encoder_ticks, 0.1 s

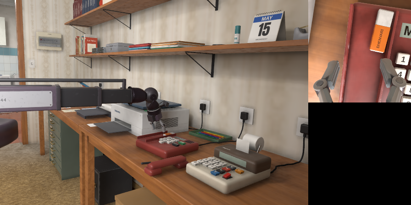R joints -35 141 118 10 -70 -28, 689 491 75, 18 33 -93, 88 -47 0, 55. Torso joints 535. Camera 886 -698 392, -18 97 -15, 98 19 3
1647,141,118,2165,1249,1724,55,535

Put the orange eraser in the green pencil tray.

1644,148,126,2175,1197,1629,70,535
